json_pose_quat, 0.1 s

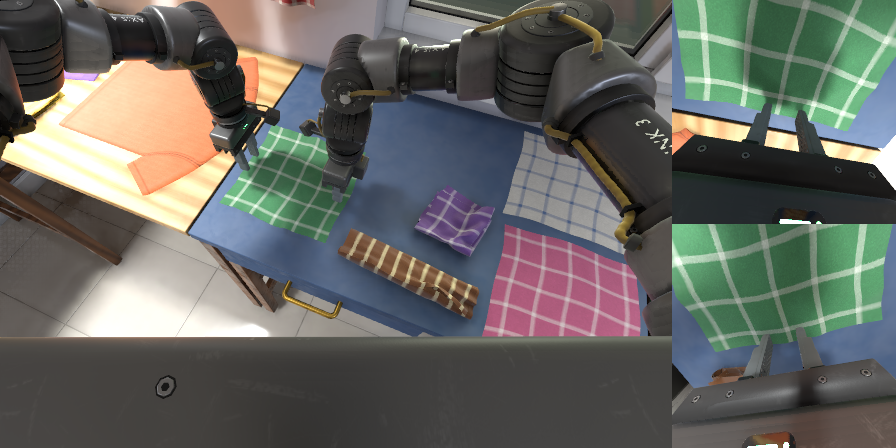R 519 -12 811, 1 4 -100, 93 -37 0, 34. L 604 198 812, -2 -4 -100, -93 38 0, 34. Base. Head 0 62. Camera 115 0 1409, 47 0 -88, 0 -100 0
{"right": {"position": [0.519, -0.012, 0.811], "rotation": [0.011, -0.828, -0.561, -0.016], "gripper": 0.034}, "left": {"position": [0.604, 0.198, 0.812], "rotation": [0.018, 0.559, -0.829, 0.010], "gripper": 0.034}, "base": [0.000, 0.000, 0.000], "head": [-0.002, 1.081]}

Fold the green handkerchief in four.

{"right": {"position": [0.529, -0.015, 0.808], "rotation": [0.009, -0.828, -0.561, -0.016]}, "left": {"position": [0.612, 0.194, 0.808], "rotation": [0.014, 0.559, -0.829, 0.009]}, "head": [-0.004, 1.082]}
